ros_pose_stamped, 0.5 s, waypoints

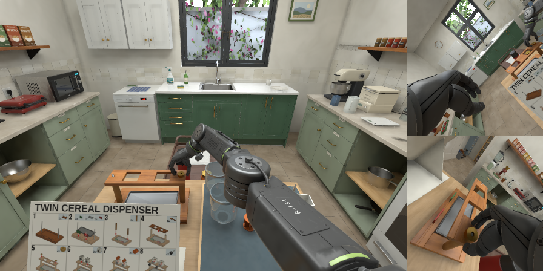R 710 -241 187, 0 0 -100, 62 78 0, 40, tips 13 13 104, 20 66 106, 6 66 105, -8 34 55, -18 33 50. L 572 331 455, 36 -11 -93, -79 50 -36, 16, tips 13 -25 105, 20 -53 105, 5 -54 106, -8 -34 55, -18 -33 50. Base. Head -28 27. Camera 136 -41 671, 78 -41 -46, -47 -88 0
right_pose: {position: {x: 0.7099, y: -0.2412, z: 0.1869}, orientation: {x: -0.330, y: -0.944, z: 0.000, w: 0.002}}
right_gripper: {position: 0.0404}
right_thumb: {thumb_x: 0.0127, thumb_y: 0.0130, thumb_z: 0.1044}
right_index: {index_x: 0.0195, index_y: 0.0663, index_z: 0.1056}
right_middle: {middle_x: 0.0057, middle_y: 0.0658, middle_z: 0.1054}
right_ring: {ring_x: -0.0084, ring_y: 0.0337, ring_z: 0.0555}
right_little: {little_x: -0.0183, little_y: 0.0326, little_z: 0.0503}
left_pose: {position: {x: 0.5722, y: 0.3308, z: 0.4549}, orientation: {x: -0.483, y: 0.855, z: -0.138, w: 0.131}}
left_gripper: {position: 0.0162}
left_thumb: {thumb_x: 0.0129, thumb_y: -0.0247, thumb_z: 0.1046}
left_index: {index_x: 0.0197, index_y: -0.0532, index_z: 0.1053}
left_middle: {middle_x: 0.0053, middle_y: -0.0538, middle_z: 0.1056}
left_ring: {ring_x: -0.0079, ring_y: -0.0340, ring_z: 0.0553}
left_little: {little_x: -0.0177, little_y: -0.0330, little_z: 0.0501}
base: {forward: 0.0000, left: 0.0000, turn_left: 0.000}
head: {pan: -0.485, tilt: 0.476}

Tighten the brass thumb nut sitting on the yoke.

right_pose: {position: {x: 0.7091, y: -0.2405, z: 0.1803}, orientation: {x: -0.330, y: -0.944, z: 0.000, w: 0.002}}
right_gripper: {position: 0.0360}
right_thumb: {thumb_x: 0.0127, thumb_y: 0.0160, thumb_z: 0.1044}
right_index: {index_x: 0.0195, index_y: 0.0633, index_z: 0.1056}
right_middle: {middle_x: 0.0057, middle_y: 0.0628, middle_z: 0.1053}
right_ring: {ring_x: -0.0085, ring_y: 0.0340, ring_z: 0.0550}
right_little: {little_x: -0.0182, little_y: 0.0325, little_z: 0.0503}
left_pose: {position: {x: 0.5723, y: 0.3308, z: 0.4548}, orientation: {x: -0.483, y: 0.855, z: -0.138, w: 0.131}}
left_gripper: {position: 0.0167}
left_thumb: {thumb_x: 0.0129, thumb_y: -0.0245, thumb_z: 0.1046}
left_index: {index_x: 0.0202, index_y: -0.0529, index_z: 0.1053}
left_middle: {middle_x: 0.0052, middle_y: -0.0535, middle_z: 0.1055}
left_ring: {ring_x: -0.0079, ring_y: -0.0340, ring_z: 0.0554}
left_little: {little_x: -0.0175, little_y: -0.0331, little_z: 0.0502}
